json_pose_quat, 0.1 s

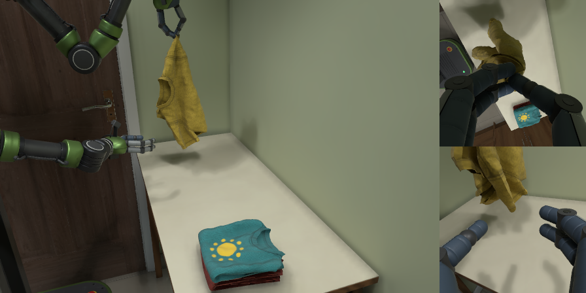R 449 7 200, 90 41 -17, 41 -91 0, 59, tips 0 -38 146, 12 38 146, -12 39 146. L 608 137 539, 20 0 -98, 89 -42 19, 0, tips 0 4 141, 12 -5 145, -12 -4 144. Base. Camera 353 -1122 649, 29 87 -40, 95 -32 -2
{"right": {"position": [0.449, 0.007, 0.200], "rotation": [0.135, -0.746, -0.161, -0.632], "gripper": 0.059, "thumb": [0.000, -0.038, 0.146], "index": [0.012, 0.038, 0.146], "middle": [-0.012, 0.039, 0.146]}, "left": {"position": [0.608, 0.137, 0.539], "rotation": [0.055, 0.838, 0.536, 0.087], "gripper": 0.000, "thumb": [0.000, 0.004, 0.141], "index": [0.012, -0.005, 0.145], "middle": [-0.012, -0.004, 0.144]}, "base": [0.000, 0.000, 0.000]}

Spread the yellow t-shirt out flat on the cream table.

{"right": {"position": [0.473, 0.033, 0.180], "rotation": [0.096, -0.755, -0.116, -0.638], "gripper": 0.056, "thumb": [0.000, -0.037, 0.146], "index": [0.012, 0.037, 0.146], "middle": [-0.012, 0.038, 0.146]}, "left": {"position": [0.608, 0.137, 0.538], "thumb": [0.000, -0.012, 0.132], "index": [0.012, 0.009, 0.137], "middle": [-0.012, 0.009, 0.137]}}
